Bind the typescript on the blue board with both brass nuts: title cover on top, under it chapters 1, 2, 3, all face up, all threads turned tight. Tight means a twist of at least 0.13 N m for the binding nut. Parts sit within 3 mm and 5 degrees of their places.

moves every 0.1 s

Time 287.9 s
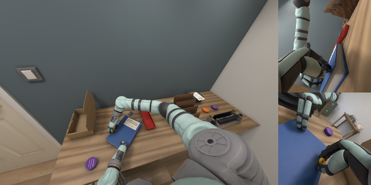C538 R464653341500600500441500420014t509525604i521550605m506553605e542594337 L481655317486572568461559430000t510461603i518459605m503458606e437633209

R499499499500514500500t509525490m499487494
R499498499500514500500
R500498499500514500500i497490496
R500498500500514500500
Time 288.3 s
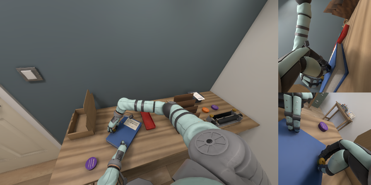C538 R464653341500600500427500432013t508525604i521549605m505553605e547594337 L481655317486572568461559430000t510461603i518459605m503458606e437633209

R499499499500514500500
R499499499500513501500t511525490
R499498500500508501500
R499498500
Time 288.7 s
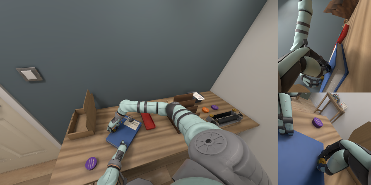C537 R464653341500600500415499447013t512526604i521549605m505553605e550595337 L481655317486572568461559430000t510461603i518459605m503458606e437633210

hold
hold
Rt503513496i498495498m500493497
R499499500500498500500t499500500i500499500m500499500
R500499500500494500500t500499500i500501500m500501500
